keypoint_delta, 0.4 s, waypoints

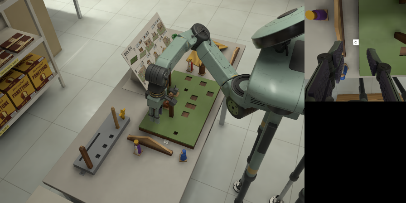R -41 948 772, -4 100 3, 47 -1 88, 40. Base. Camera 1142, -5 74 67, 100 7 0

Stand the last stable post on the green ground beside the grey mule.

R371475406486498505484499506 B500500500
